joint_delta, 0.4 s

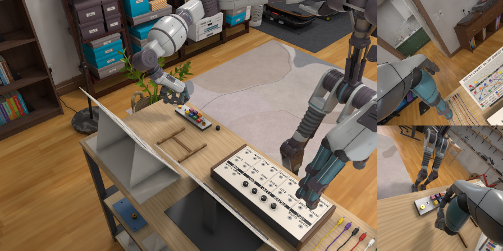R joints 86 48 -88 73 115 -90 -116, 666 -325 80, 2 0 -100, -73 68 -1, 4, tips 24 41 133, 27 73 135, 9 56 78. L joints 99 64 -60 88 73 -80 20, 771 488 484, 0 0 -100, -100 0 0, 119, tips 22 14 152, 30 -130 154, 6 -130 154. Torso joints 535. Base. Camera 1186 668 936, -38 -65 -66, -86 52 -1

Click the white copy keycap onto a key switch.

R519458455608416402344496t501506497i501493497m500500500 L501501501501500499500500 T499 B500500500
